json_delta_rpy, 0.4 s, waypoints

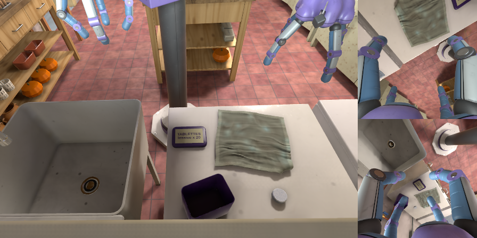R 423 -460 387, 3 5 -100, 35 93 6, 91, tips 0 -56 179, 55 0 179, 0 55 179, -55 0 179. L 737 18 283, 0 0 -100, -36 -93 0, 195, tips 0 110 179, 110 0 179, 0 -110 179, -110 0 179. Camera 994 -575 643, -55 32 -77, 54 84 -4

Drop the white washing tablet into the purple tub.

{"right": {"position": {"x": 103.1, "y": 9.6, "z": -27.7}, "rotation": {"roll": 22.6, "pitch": -14.2, "yaw": -5.4}, "thumb": {"thumb_x": 0.0, "thumb_y": 0.3, "thumb_z": 0.0}, "index": {"index_x": 0.5, "index_y": 0.0, "index_z": 0.1}, "middle": {"middle_x": 0.0, "middle_y": 0.5, "middle_z": 0.1}, "ring": {"ring_x": -0.5, "ring_y": 0.0, "ring_z": 0.1}}, "left": {"position": {"x": 0.0, "y": 0.1, "z": -0.1}}}
